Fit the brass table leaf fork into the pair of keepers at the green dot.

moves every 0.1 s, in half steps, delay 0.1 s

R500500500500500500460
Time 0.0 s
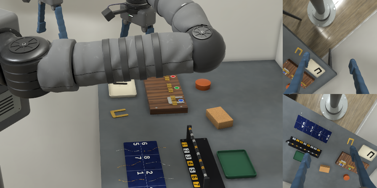C530 R496651553500600500432500573124e530605480 L424660619500600500432500573124e343607637

R495508509500502500460
R486520524500506500460
R473540545500512500460
R461558566500516500473
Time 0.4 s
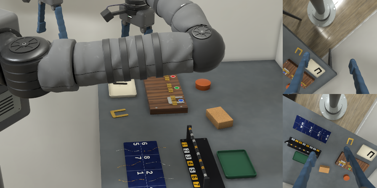C530 R494652555500600500433500575084e530606481 L424660619500600500432500573124e343607637

R452572580500520500500
R448580586500520500500
R448584586502520501500
R449590584502520501500
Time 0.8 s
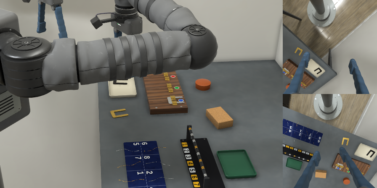C530 R485666570500600499443501582062e528613500 L424660619500600500432500573124e343607636

R451596581502520501500e473568583
R453602575502520501500e468574576
R458606569502522501500e466578565
R463612560503522500500
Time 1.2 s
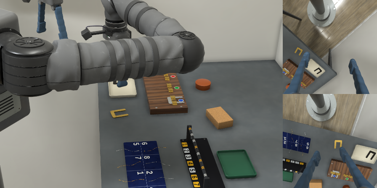C530 R478681582499600499452501588062e524622511 L424660619500600500432500573124e343607637

R470614550503522500500
R477616538503520500500
R485604526503518500500
R492590514503516500500
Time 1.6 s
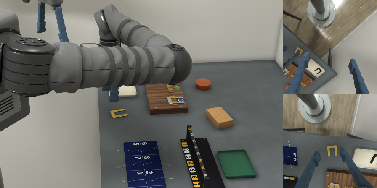C530 R472702590499600499465501594062e517637520 L424660619500600500432500573124e343607637

R497564508503512500500e487546497
R500542503e491534495
R500524503
R500512500500500500500
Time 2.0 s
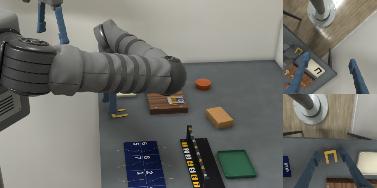C530 R472711591499600500470500595062e515643520 L424660619500600500432500573124e343607637

hold
hold
hold
R501512498500500500492
R501524498
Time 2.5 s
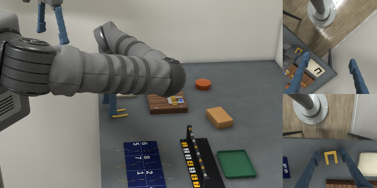C530 R472712591499600500470500595062e515644520 L424660619500600500432500573124e343607637

R501534498
R501532498
R500524500
R500514500
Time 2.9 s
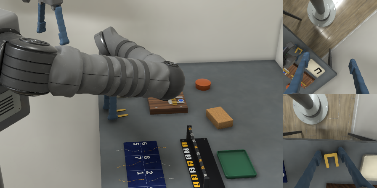C530 R472717591499600499470500595054e514646519 L424660619500600500432500573124e343607637

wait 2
R498504499500500500490
R498504499500500500490
R498504499500500500490
hold
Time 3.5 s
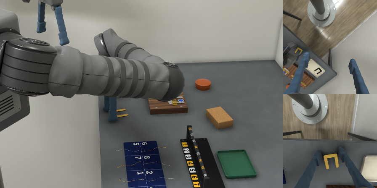C530 R472718591499600500470500595054e514647519 L424660619500600500432500573124e343607637

hold
R498502499499500502460
R497502500499500502490
R497502500500500500490
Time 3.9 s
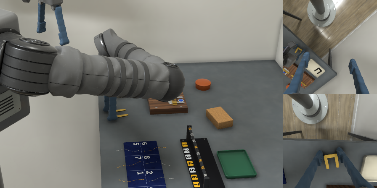C530 R472718591499600500470500595044e514647519 L424660619500600500432500573124e343607637

R498502499500500500460
R498502499500500500460
R498502499499500502490
R498502499500500500490
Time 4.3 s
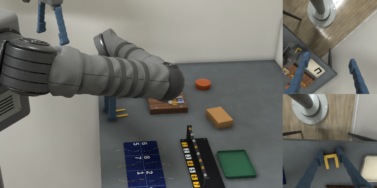C530 R472718591499600500470500595040e514647519 L424660619500600500432500573124e343607637

R500500500500500500490
R500488500
R502472501
R511446511500502500500
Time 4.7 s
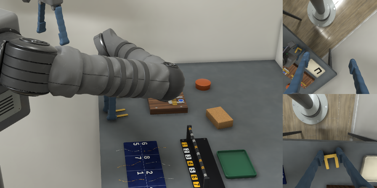C530 R472717591499600500470500595039e514646519 L424660619500600500432500573124e343607637

R523432526500506500500
R549442551500508500500e499466524
R568464572500512500500
R584486587500514500500
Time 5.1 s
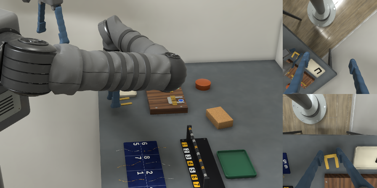C530 R477707596499600500473500596039e515641521 L424660619500600500432500573124e343607637

R588494595500514500500
R593498596501514498500
R593500596501514498500
R587504589502514497500
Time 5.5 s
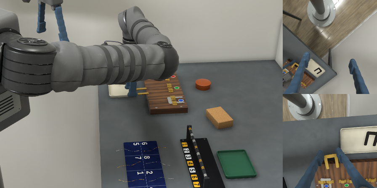C530 R492706612498600499481501598039e511637530 L424660619500600500432500573124e343607637

R576506581502514497500
R560516563502512497500
R542522546502510497500
R525522527
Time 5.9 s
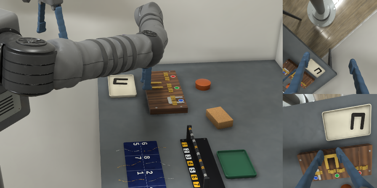C530 R505708626498600499490501599039e499634544 L424660619500600500432500573124e343607636

R512518514
hold
hold
hold
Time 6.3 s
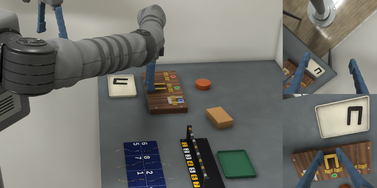C530 R506711628499600500491500600039e497635546 L424660619500600500432500573124e343607637

hold
R501506498500500503500
R503512500501500506500
R506512499
R510508500
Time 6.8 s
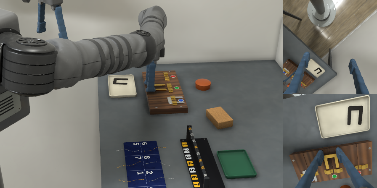C530 R506712628497600500491500600039e496636546 L424660619500600500432500573124e343607637

R514502501
R517500501
hold
R506500499
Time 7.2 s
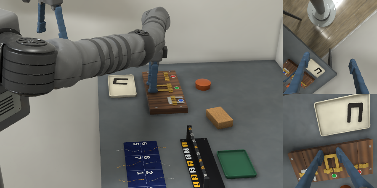C530 R509712628496600500491500600039e496635546 L424660619500600500432500573124e343607637

hold
hold
R510500500
R520500500
R526500503500500497500
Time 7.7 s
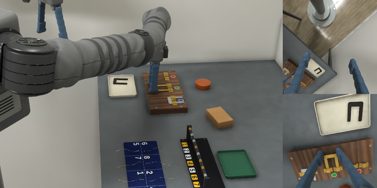C530 R509712628497600500491500600039e496635547 L424660619500600500432500573124e343607637

R523500503
R519500502
R516500502
R517500501500500497500
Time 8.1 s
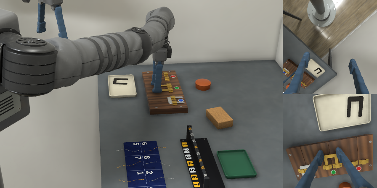C530 R513712628497600500491500600039e493634549 L424660619500600500432500573124e343607637

R513500503
R512500501
R514500501501500496500
R520500500
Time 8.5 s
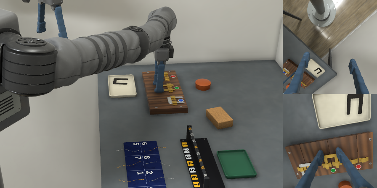C530 R514712628497600500491500600039e492634550 L424660619500600500432500573124e343607637

R524500501
R532500502501500496500
R529500502501500496500
R524500501
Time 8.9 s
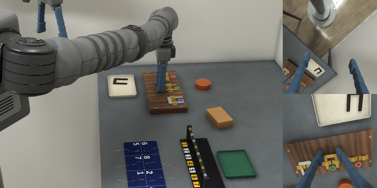C530 R517712629498600500491500600039e490633551 L424660619500600500432500573124e343607637

hold
R513500500501500496500
hold
hold
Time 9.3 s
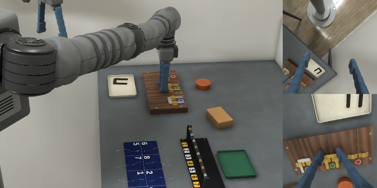C530 R519712629499600500491500600039e489633552 L424660619500600500432500573124e343607637

hold
hold
R507500501500500497532
R504500501
R503500500
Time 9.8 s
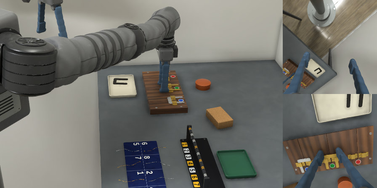C530 R519712629500600500491500600039e489633552 L424660619500600500432500573124e343607637

R503498500
R500488500
R494474501
R490450500
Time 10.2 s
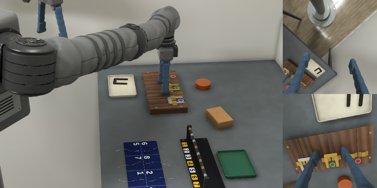C530 R519711629501600500491500600071e490633551 L424660619500600500432500573124e343607637

R484430498e540476475
R478418498
R472420496
R474430497
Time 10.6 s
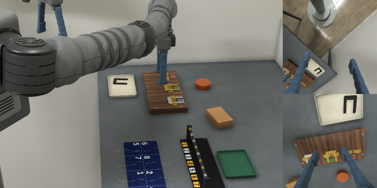C530 R515698629501600500491500600071e497628547 L424660619500600500432500573124e343607637

R478446495
R484468498
hold
hold
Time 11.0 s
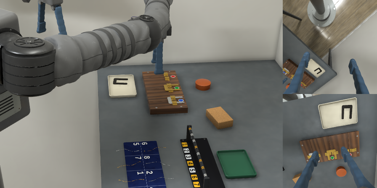C530 R512691628501600500491500600071e500624545 L424660619500600500432500573124e343607637

hold
hold
hold
hold
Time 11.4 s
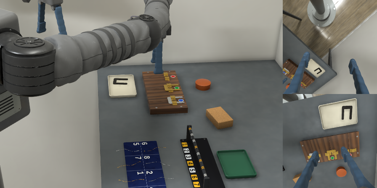C530 R512691628501600500491500600071e500624545 L424660619500600500432500573124e343607637

hold
hold
hold
hold
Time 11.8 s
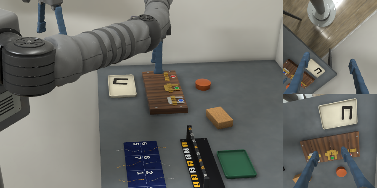C530 R512691628501600500491500600071e500624545 L424660619500600500432500573124e343607637

done
